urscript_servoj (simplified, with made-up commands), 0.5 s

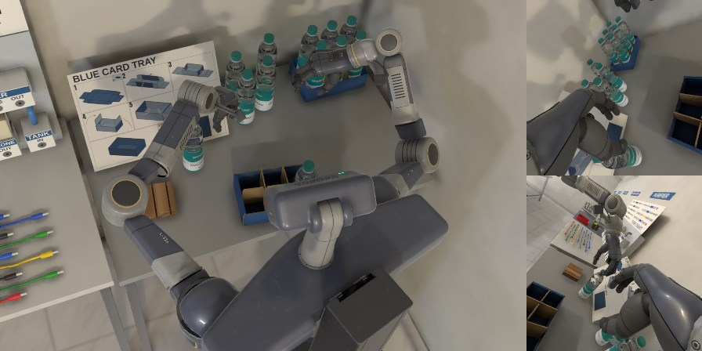R joints 70 76 -39 77 113 -99 -45, 459 -351 353, 19 32 -93, 47 80 37, 52, tips 15 13 124, 24 80 125, 7 81 125, -10 40 66, -21 40 59. L joints -1 105 -93 58 107 -58 -5, 549 -149 268, 0 0 -100, -45 89 0, 42, tips 15 -18 124, 24 -75 126, 6 -75 125, -10 -40 66, -21 -39 59. Torso joints 537. Base. Camera -308 469 1635, 40 -37 -84, -59 -80 7
right: servoj([1.2206, 1.3325, -0.6816, 1.3459, 1.9709, -1.7362, -0.7871])
right: rq_move(117)
right: set_thumb([0.015, 0.013, 0.124])
right: set_index([0.024, 0.080, 0.125])
right: set_middle([0.007, 0.081, 0.125])
right: set_ring([-0.010, 0.040, 0.066])
right: set_little([-0.021, 0.040, 0.059])
left: servoj([-0.0088, 1.8268, -1.6257, 1.0135, 1.8719, -1.0147, -0.0865])
left: rq_move(143)
left: set_thumb([0.015, -0.018, 0.124])
left: set_index([0.024, -0.075, 0.126])
left: set_middle([0.006, -0.075, 0.125])
left: set_ring([-0.010, -0.040, 0.066])
left: set_little([-0.021, -0.039, 0.059])
set_torso([0.537])
set_base([0.000, 0.000, 0.0000])

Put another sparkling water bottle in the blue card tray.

right: servoj([1.2217, 1.3318, -0.6815, 1.3466, 1.9712, -1.7366, -0.7878])
right: rq_move(116)
right: set_thumb([0.015, 0.014, 0.124])
right: set_middle([0.007, 0.080, 0.125])
left: servoj([-0.0151, 1.8094, -1.6566, 0.7945, 1.8501, -1.0338, -0.0798])
left: set_ring([-0.010, -0.040, 0.065])
